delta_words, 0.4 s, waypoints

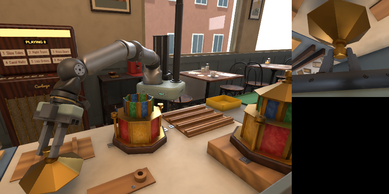R -249 246 318, -15 81 -57, 97 0 -25, 27. Base. Camera 362, -1 32 95, 100 2 0

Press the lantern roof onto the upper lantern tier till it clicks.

R right 23 up 86 away 26 ccw 1 close 27 B500500500
